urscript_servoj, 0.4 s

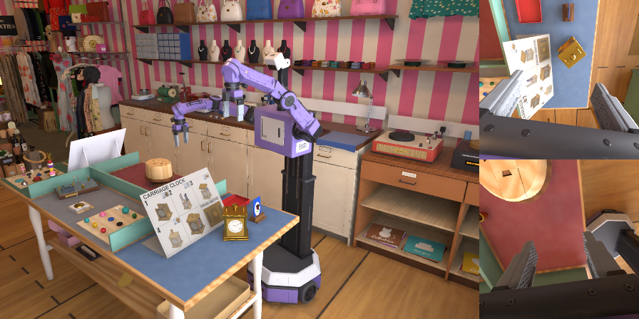R joints 127 68 58 92 -41 -111 -45, 510 -415 282, 0 0 -100, -98 -21 0, 65. L joints 141 1 16 29 50 -149 69, 568 206 567, 0 0 -100, 0 100 0, 94. Torso joints 793. Base. Camera 1503 1457 934, -57 -74 -35, -79 62 -2
servoj([2.2088, 1.1843, 1.0048, 1.6071, -0.7149, -1.9439, -0.7938]) # right
rq_move(79) # right
servoj([2.4644, 0.0091, 0.2829, 0.5017, 0.8686, -2.6045, 1.2055]) # left
rq_move(0) # left
set_torso([0.793])
set_base([0.000, 0.000, 0.0000])

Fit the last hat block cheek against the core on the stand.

halt
